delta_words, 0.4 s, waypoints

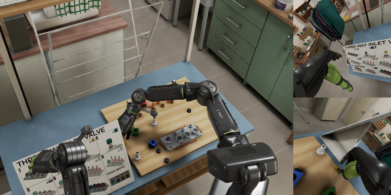R -56 1227 874, -3 100 -5, -62 -6 -78, 8, tips 15 31 125, 15 63 125, 6 44 74, -10 40 66, -21 39 59. L -258 916 520, 0 100 0, 91 0 -42, 96, tips 15 12 123, 21 -106 124, 4 -106 125, -13 -107 122, -28 -104 102. Base. Camera 1287, 3 73 68, 100 -3 0

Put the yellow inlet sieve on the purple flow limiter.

R down 10 cw 1 open 1t500499499i500501500m500499499r500500501l500500499 L away 1 B500500500
